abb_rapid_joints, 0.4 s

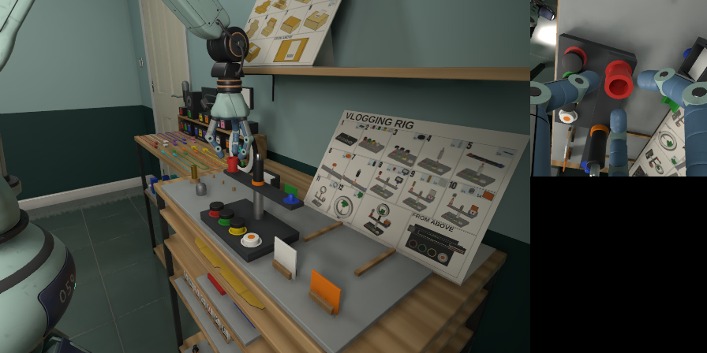R joints -23 19 105 -4 49 21, 425 186 994, 1 0 -100, 100 8 1, 42, tips 0 -29 146, 25 14 146, -26 15 146. Torso joints 279. Base. Camera 281 -512 1195, 30 89 -35, 95 -32 1
MoveAbsJ [-23.4,19.1,104.8,-4.1,48.6,21.1], vmax, fine, tool0;
g_MoveTo 42.3;
Set_thumb [0.0,-28.9,146.1];
Set_index [25.2,14.4,146.4];
Set_middle [-25.5,14.7,146.2];
Set_torso [278.8];
Set_base [0.0,0.0,0.0];

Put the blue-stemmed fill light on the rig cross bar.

MoveAbsJ [-24.2,23.6,95.1,-4.6,50.6,15.7], vmax, fine, tool0;
g_MoveTo 29.2;
Set_thumb [0.0,-20.5,144.4];
Set_index [14.9,8.5,142.7];
Set_middle [-15.1,9.1,143.4];
Set_base [0.0,-0.1,0.0];
